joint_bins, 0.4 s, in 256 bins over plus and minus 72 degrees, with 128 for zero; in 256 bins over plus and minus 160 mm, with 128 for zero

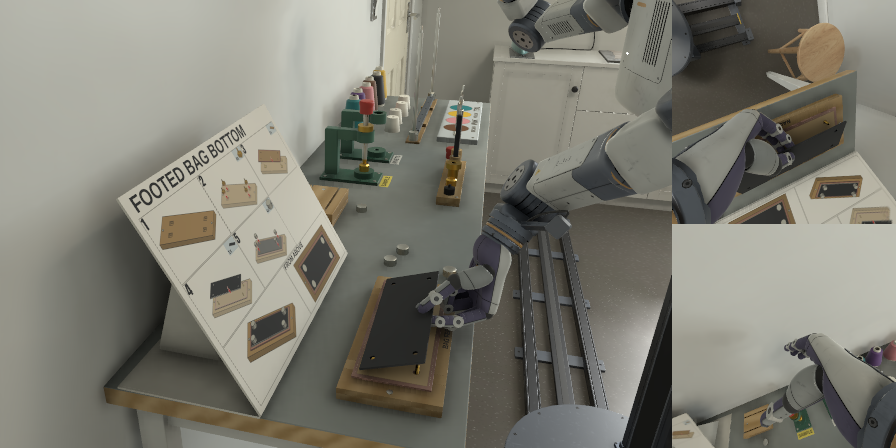R joints 39 64 3 116 -113 84 -91, 544 -362 459, 49 66 -57, 75 -65 -11, 96, tips 15 -12 123, 21 106 124, 4 106 125, -13 107 122, -28 104 102. L joints 79 58 -125 121 19 -74 -79, 485 339 53, 92 28 -28, 33 -15 93, 0, tips 16 -39 125, 24 -54 125, 6 -52 126, -10 -43 56, -22 -42 51. Torso joints 780. Base. Camera 576 1036 515, 5 -90 -43, -100 -6 2

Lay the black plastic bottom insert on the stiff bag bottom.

128 128 128 128 128 128 128 255 128 128 128 128 128 128 128 128 128 128 128 128 128 128 128 128 128 128 128 130 128 127 1 128 128 128 128 128 128 128 128 128 128 128 128 128 128 128 128 128 128 128
